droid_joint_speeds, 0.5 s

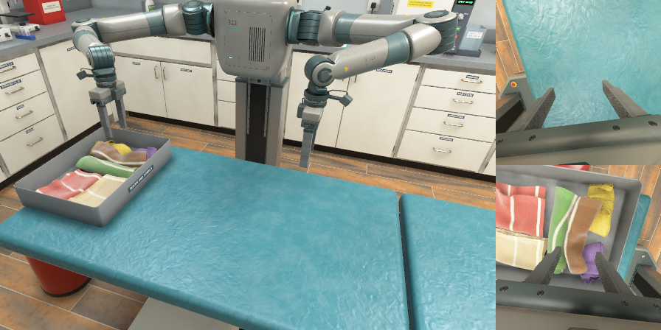R joints 72 66 -78 119 81 -89 -38, 506 -371 160, 2 0 -100, -100 -1 -2, 72. L joints 109 61 -118 126 89 -74 -27, 489 325 197, 3 0 -100, 100 0 3, 100. Torso joints 697. Base. Camera 1352 409 724, -79 -25 -56, -32 95 3

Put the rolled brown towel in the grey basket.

[-0.04, 0.00, -0.01, -0.03, -0.03, 0.04, -0.03, 0.41, 0.00, 0.00, 0.00, 0.00, 0.00, 0.00, 0.00, 0.22, 0.000, 0.000, 0.000, 0.000]
